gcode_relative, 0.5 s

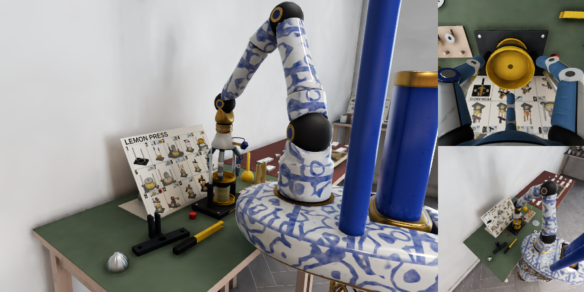R 370 -174 139, 1 -1 -100, 71 71 0, 98, tips 0 -58 147, 48 28 146, -49 28 147. Base. Camera -20 778 493, 38 -89 -24, -92 -40 2

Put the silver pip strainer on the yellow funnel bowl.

G91 G1 X-3.1 Y-6.6 Z21.7 A0.0 B0.0 C0.0 S79.7
M100 (thumb) 0.0 13.0 0.0
M100 (index) -10.3 -6.3 0.0
M100 (middle) 10.3 -5.3 0.0
